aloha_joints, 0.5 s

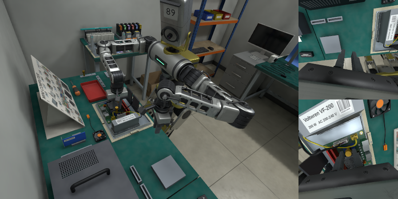R joints 88 13 -94 98 -93 87 4, 388 15 90, 0 0 -100, 99 -14 0, 25. L joints 129 78 -112 121 105 -99 23, 340 330 219, 0 0 -100, -34 -94 0, 21. Torso joints 377. Base. Camera 677 675 777, -47 -60 -64, -84 52 13
[2.243, 1.357, -1.957, 2.109, 1.829, -1.730, 0.401, 0.19, 1.534, 0.224, -1.632, 1.712, -1.618, 1.511, 0.062, 0.23, 0.377, 0.000, 0.000, 0.000]

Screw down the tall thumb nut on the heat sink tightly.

[2.244, 1.357, -1.957, 2.109, 1.829, -1.730, 0.401, 0.19, 1.541, 0.227, -1.639, 1.712, -1.610, 1.501, -1.027, 0.23, 0.377, 0.000, 0.000, 0.000]
